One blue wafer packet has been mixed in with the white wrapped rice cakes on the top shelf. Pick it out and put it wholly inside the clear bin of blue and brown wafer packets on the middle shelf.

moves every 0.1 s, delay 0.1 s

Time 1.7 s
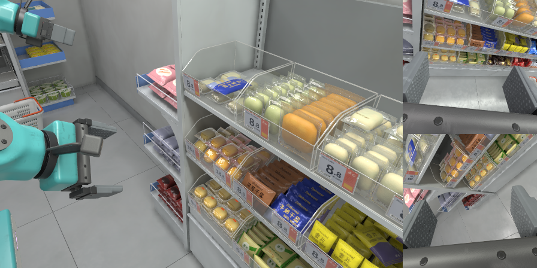C535 R463583353561556556519558421094 L414562456586542527541473413094

hold
L506501503500500501500
L515503508500499502500
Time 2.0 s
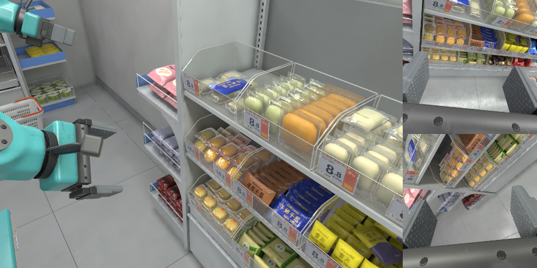C535 R463583353561556556519558421094 L414562457586543527541473413094

L527505514500499503500
L537507519500499505500
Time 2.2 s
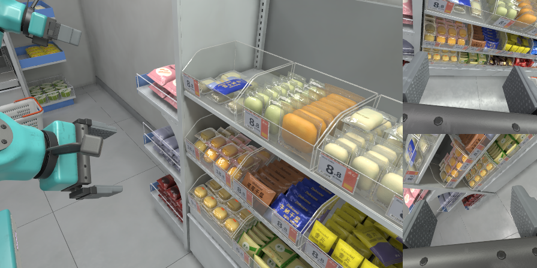C535 R463583353562556556519558421094 L419563459585544528542474413094

L543509522501498505500
L545510522501498505500
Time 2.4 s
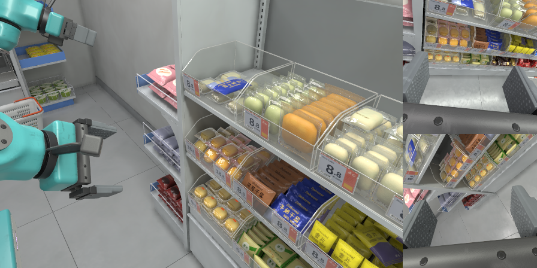C535 R463583353562556556519558421094 L428565464583548528544476413094

L546510523501498505500
L547510523501499504500
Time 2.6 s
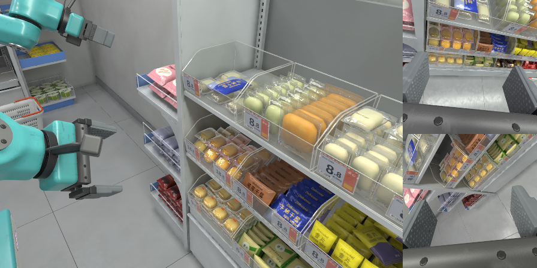C535 R463583353562556556519558421094 L438567469581551530546478414094

L546510523501499503500
L547512523502498504500
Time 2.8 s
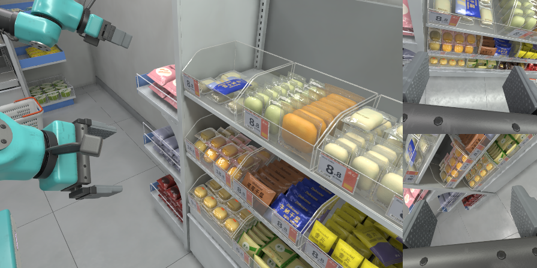C535 R463583353562556555519558421094 L448569474579553531547480414094

L547512522502498504500
L547512521502498503500
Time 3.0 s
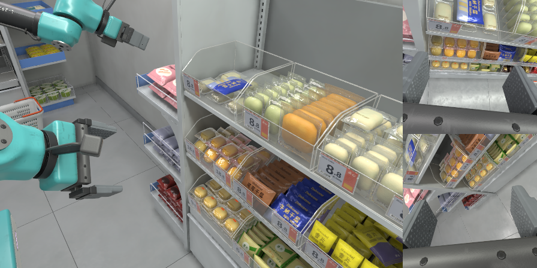C535 R463583353562556555519558421094 L458572479577555532549483414094

L547513521502498503500
L547514521502498503500
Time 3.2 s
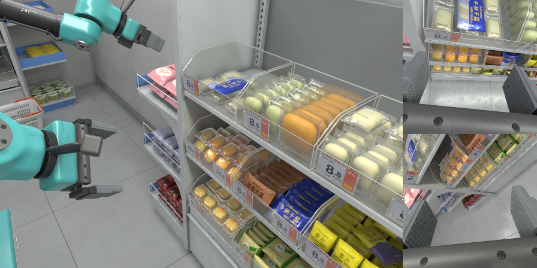C535 R463583353562556555519558421094 L468575484575557534550485415094

L547515520502498503500
L546515519503497503500
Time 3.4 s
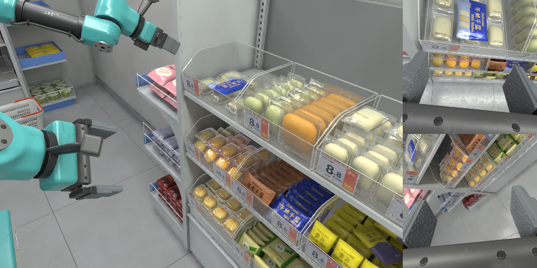C535 R463583353562556555519558421094 L478579488573558536551487415094

L547517519503497504500
L547518518502498504500
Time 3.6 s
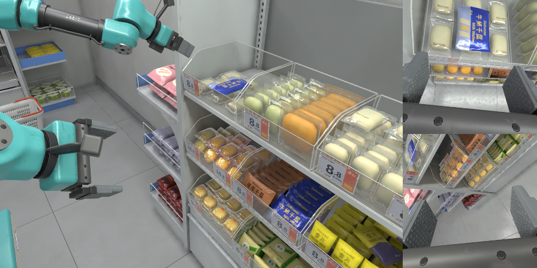C535 R463583353562556555519558421094 L488582493571560538553491416094

L546520516502498504500
L546522515502497504500
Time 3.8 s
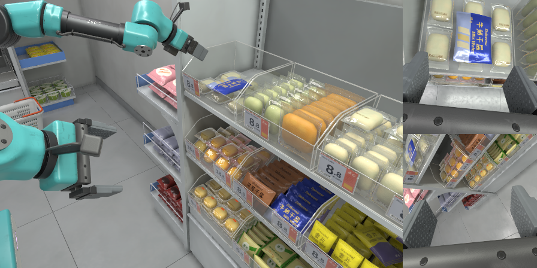C535 R463583353562556555519558421094 L498587497568562539555493417094

L543523512502497504500
L539523510502497505500
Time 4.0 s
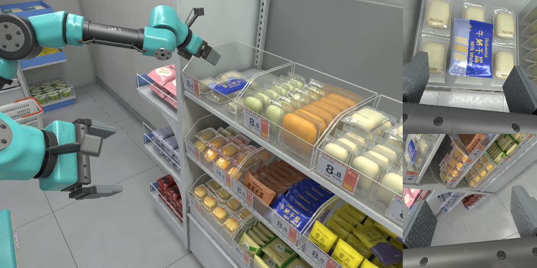C535 R463583353562556555519558421094 L508592500565564542557496418094

L530519507502497504500
L521514504501498502500
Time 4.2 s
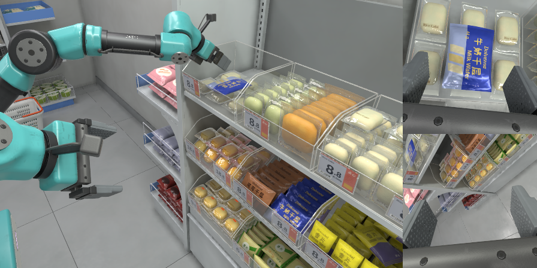C535 R463583353562556555519558421094 L516597502562566544558499419094

L510505502
L504503500
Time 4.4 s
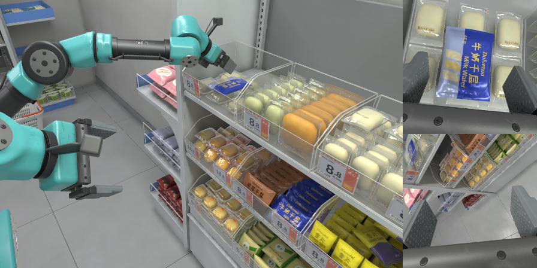C535 R463583353562556556519558421094 L519600503560566544559500419094

hold
L500500500
hold
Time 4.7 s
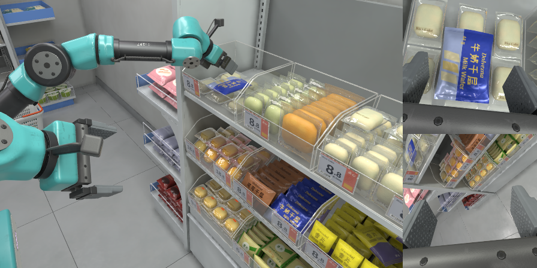C535 R463583353562556556519558421094 L520600503560566545559500419094

hold
L505506504
L511513507
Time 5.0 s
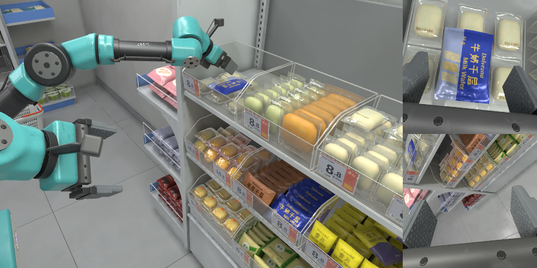C535 R463583353562556556519558421094 L520600503561566545559500419094

L517522511500499500500
L519524513
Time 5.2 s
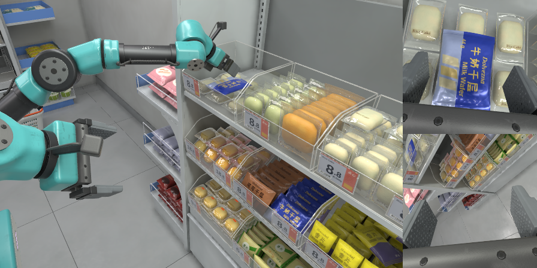C535 R463583353562556556519558421094 L523604505560566545559500420094

L517525512500499500500
L513519509
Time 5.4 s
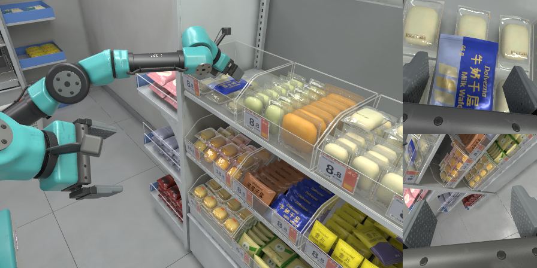C535 R463583353562556556519558421094 L527610508560566545560500420094

L509516506
L506515503
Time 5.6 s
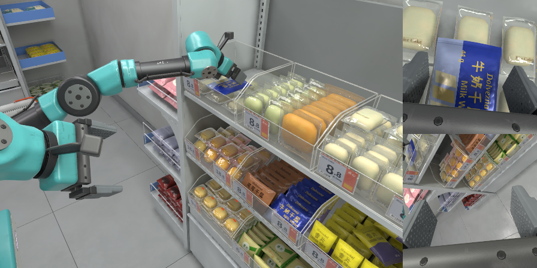C535 R463583353562556556519558421094 L529614509560566545560500420094

L503514503
L503515502
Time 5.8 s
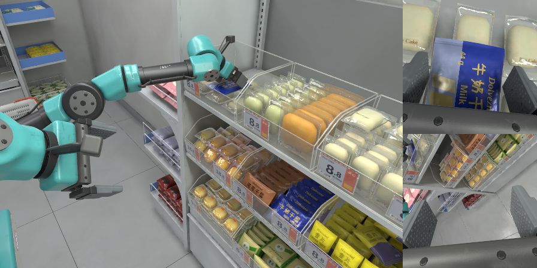C535 R463583353562556556519558421094 L530616510560566545560500420094

L503514502
L503512502
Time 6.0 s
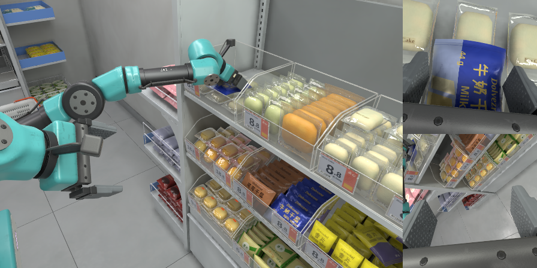C535 R463583353562556556519558421094 L531620510560566545560500420094

L501508502
hold
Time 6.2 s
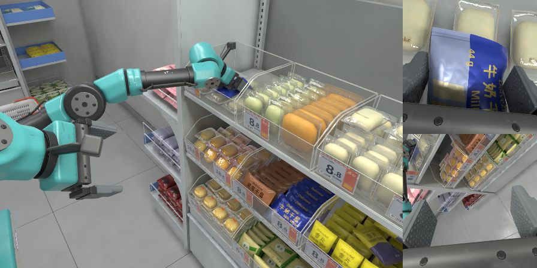C535 R463583353562556556519558421094 L531622511560566545560500420094

hold
hold
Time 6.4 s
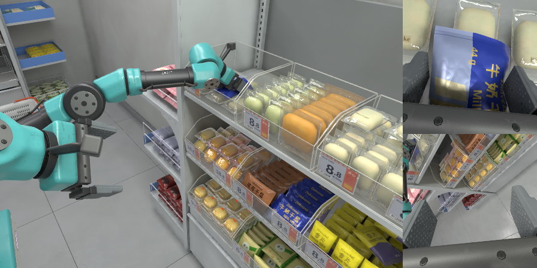C535 R463583353562556556519558421094 L531622511560566545560500420094

hold
hold
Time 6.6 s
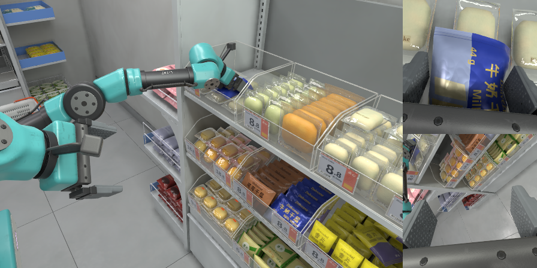C535 R463583353562556556519558421094 L531622511560566545560500420094

L500500500500500500460
L499499499500500500460
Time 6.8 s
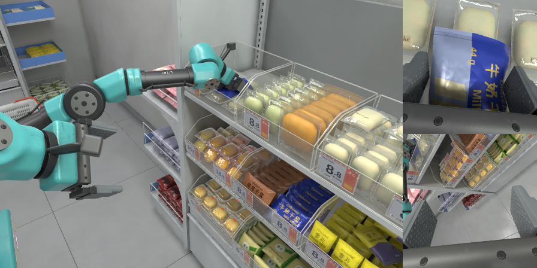C535 R463583353562556556519558421094 L531622511560566545560500420094

L498499498501500500460
L497499498501500500490
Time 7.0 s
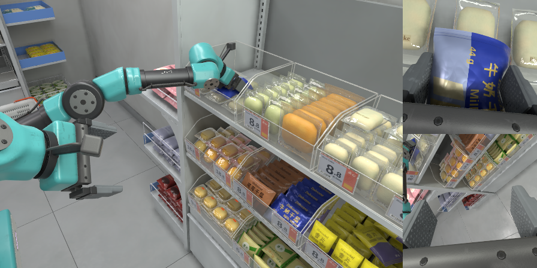C535 R463583353562556556519558421094 L531622511560566545560500420079

L497499498500500500490
L498499499500500500490
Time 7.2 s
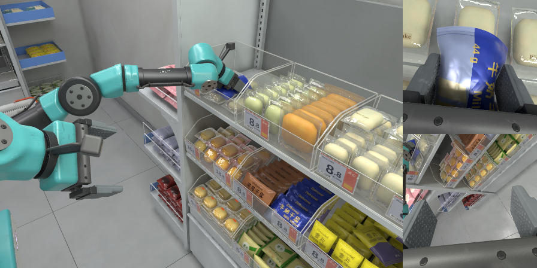C535 R463583353561556556519558421094 L530622510560566546560500420071

L499498499500500500490
L499498499500500500490
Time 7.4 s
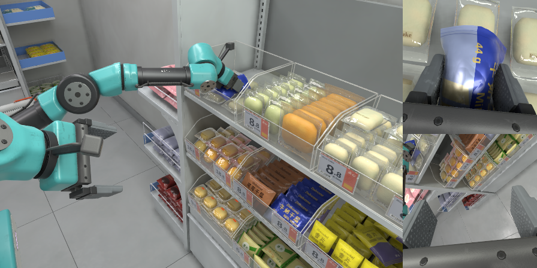C535 R463583353561556556519558421094 L530622510560566546560500420057

L499497499500500500490
L498491499500500500490
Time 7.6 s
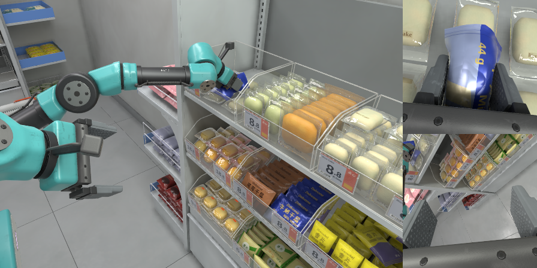C535 R463583353562556556519558421094 L530621510560566546560500420048

L497484498
L495475496500500500497
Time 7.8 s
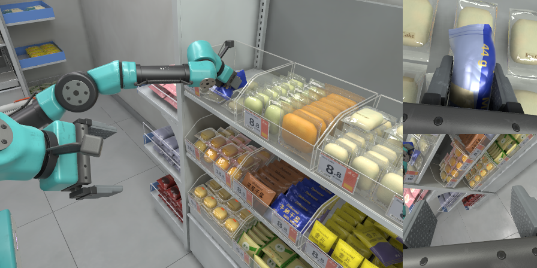C535 R463583353562556556519558421094 L529619509560566546560500420041

L493469494
L491466491
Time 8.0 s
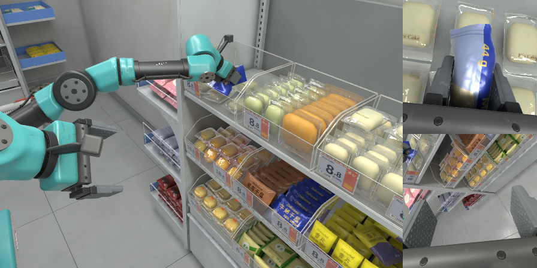C535 R463583353561556556519558421094 L528613508560566546560500420039

L490469489
L492477491
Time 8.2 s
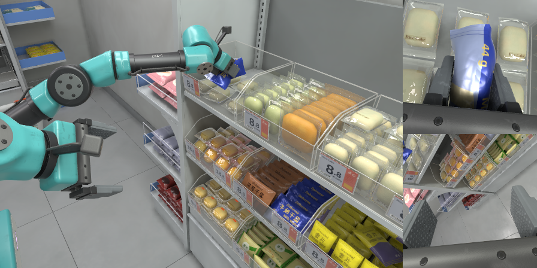C535 R463583353561556556519558421094 L526606506560566545560500420039

L494485495
L498494497
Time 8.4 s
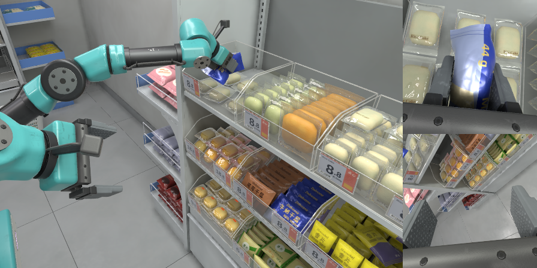C535 R463583353561556556519558421094 L525601504560566546560500420039

hold
hold
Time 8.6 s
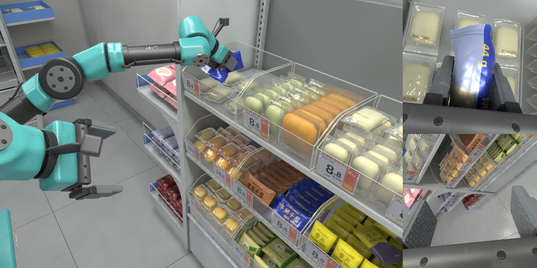C535 R463583353561556556519558421094 L524600504560566546560500420039

L500499500
hold
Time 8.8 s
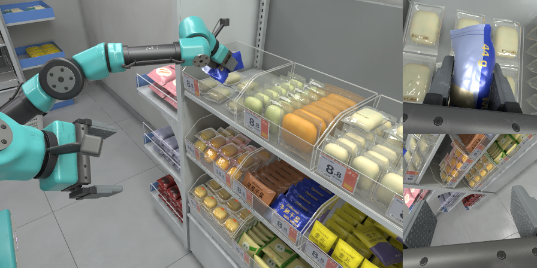C535 R463583353561556556519558421094 L524600504560566546560500420039

hold
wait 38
L495500490
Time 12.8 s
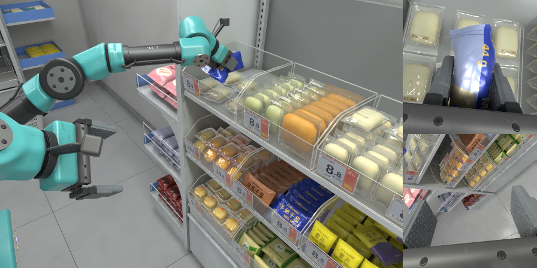C535 R463583353562556556519558421094 L524600504560566546560500420039

L490501479500500499500
L485500468
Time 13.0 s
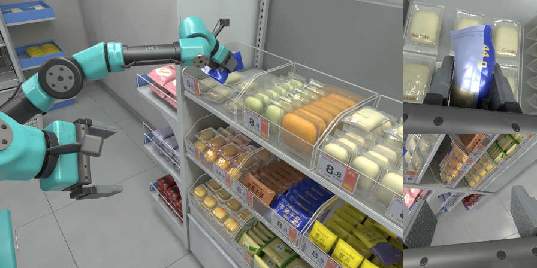C535 R463583353561556556519558421094 L524600502560566546560500420039

L482503462500500499500
L480501457
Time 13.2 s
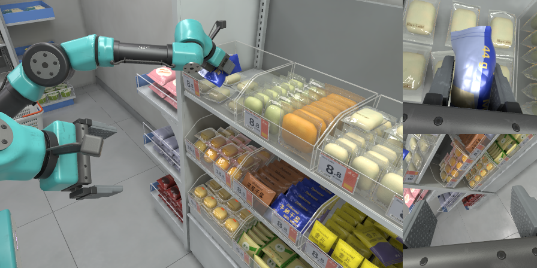C535 R463583353561556556519558421094 L521600496560565546561500420039

L479503454500500499500
L478505451500500499500
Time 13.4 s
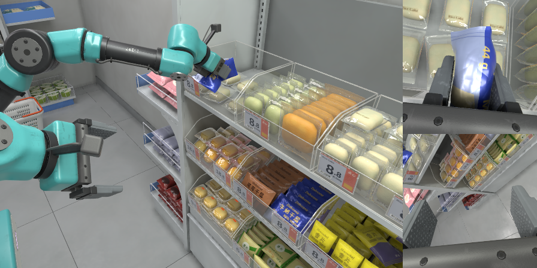C535 R463583353561556556519558421094 L517600487561564546561500421039

L480507451500500498500
L483514452
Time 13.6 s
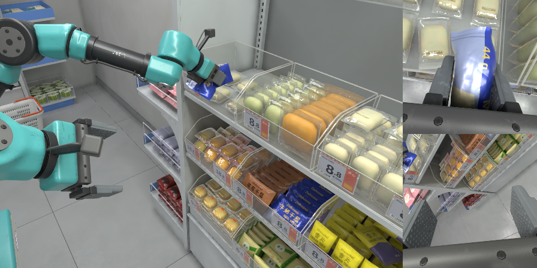C535 R463583353561556556519558421094 L512601476562563547561499421039

L488522454500500499500
L495531459500500499500
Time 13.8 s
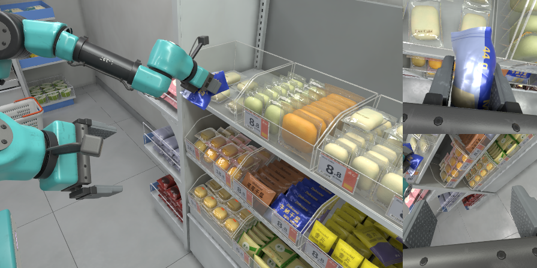C535 R463583353561556556519558421094 L508604465562562547561499421039

L501538465500500499500
L507544472500501499500
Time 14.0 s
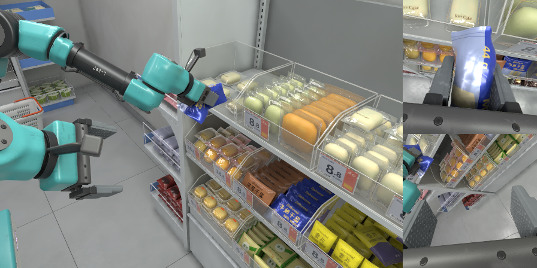C535 R463583353561556556519558421094 L507610456563561547561498421039

L513547478500501499500
L516549484499500499500
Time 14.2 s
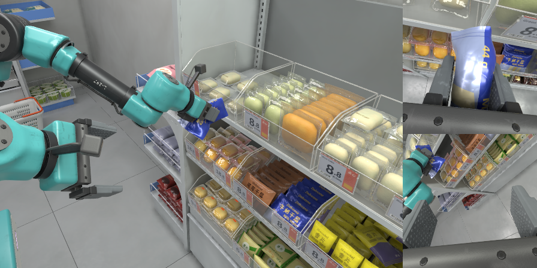C535 R463583353562556556519558421094 L508619449564561547561498421039

L517549488499500498500
L518549490
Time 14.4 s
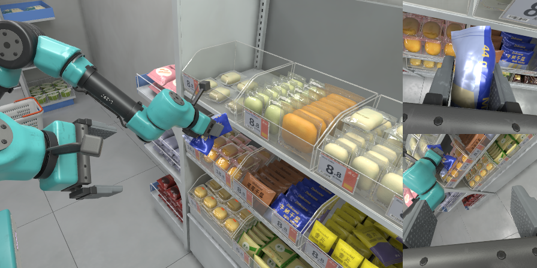C535 R463583353562556556519558421094 L512630446564560547561497421039

L519550490500501499500
L519548489
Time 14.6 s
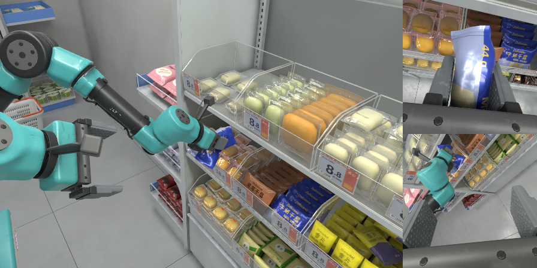C535 R463583353562556556519558421094 L516641443565560547561497421039

L519549490500501499500
L520547491500501498500
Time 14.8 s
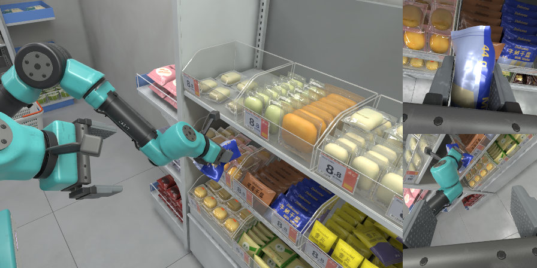C535 R463583353562556556519558421094 L520652441566559547560496420039

L522547493500501498500
L525542496501502498500
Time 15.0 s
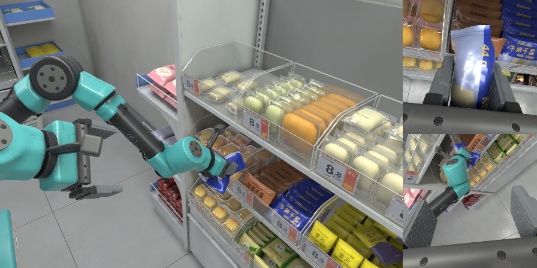C535 R463583353562556556519558421094 L525662439567558546560496420039

L530535502501502497500
L532523509501502496500
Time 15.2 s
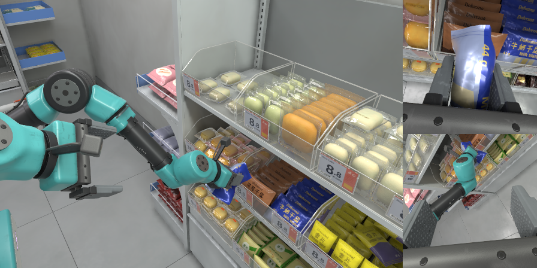C535 R463583353562556556519558421094 L530672438568557546559495419039

L533515513502503496500
L533507516502503496500
